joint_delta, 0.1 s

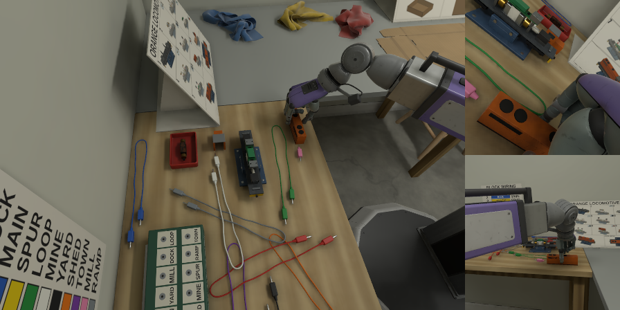R joints 44 94 49 25 -66 -44, 539 -363 29, 0 0 -100, 100 -8 0, 16, tips 15 23 122, 15 71 123, 6 37 87, -9 31 79, -18 32 70. Torso joints 495. Base. Camera 804 128 625, -8 -55 -83, -99 14 0

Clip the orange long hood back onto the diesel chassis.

R500500500500500500494t500506500i500495500m500500500r500500499l501501500
